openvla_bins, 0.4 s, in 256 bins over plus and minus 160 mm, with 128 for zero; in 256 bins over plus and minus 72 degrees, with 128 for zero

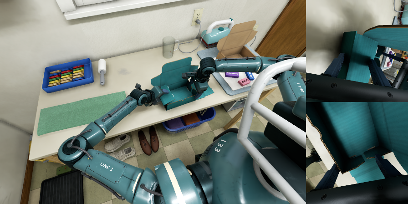R 237 -71 804, -2 42 91, -20 -89 41, 86. L 53 -34 777, 56 -7 82, 64 -60 -48, 60. Base. Camera 705, -2 -54 -84

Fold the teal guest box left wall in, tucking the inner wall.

127 126 125 128 128 128 198 129 130 133 124 116 135 89 128 128 128
